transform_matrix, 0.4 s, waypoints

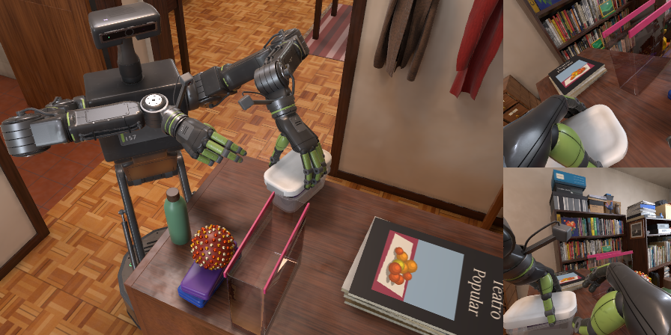R 504 175 1307, 38 75 -54, 87 -9 49, 50, tips 15 15 125, 24 80 125, 6 79 126, -10 40 66, -22 39 60. L 563 288 1255, 16 -17 -97, -89 -46 -7, 94, tips 15 10 124, 21 -98 125, 4 -99 125, -12 -99 121, -28 -106 101. Camera 1224 -35 1955, -69 24 -68, 33 94 -1
right matrix: -0.319 0.869 0.378 0.504 0.652 -0.089 0.753 0.175 0.688 0.486 -0.538 1.307; gripper: 0.050; thumb: 0.015 0.015 0.125; index: 0.024 0.080 0.125; middle: 0.006 0.079 0.126; ring: -0.010 0.040 0.066; little: -0.022 0.039 0.060
left matrix: 0.432 -0.888 0.158 0.563 -0.874 -0.455 -0.168 0.288 0.221 -0.066 -0.973 1.255; gripper: 0.094; thumb: 0.015 0.010 0.124; index: 0.021 -0.098 0.125; middle: 0.004 -0.099 0.125; ring: -0.012 -0.099 0.121; little: -0.028 -0.106 0.101

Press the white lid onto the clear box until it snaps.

right matrix: -0.318 0.869 0.378 0.504 0.651 -0.089 0.754 0.175 0.689 0.486 -0.538 1.307; middle: 0.006 0.079 0.125; little: -0.021 0.039 0.060
left matrix: 0.423 -0.889 0.173 0.561 -0.878 -0.450 -0.164 0.292 0.224 -0.083 -0.971 1.243; gripper: 0.079; thumb: 0.015 -0.026 0.127; index: 0.021 -0.076 0.126; middle: 0.004 -0.084 0.125; ring: -0.012 -0.093 0.122; little: -0.029 -0.106 0.101
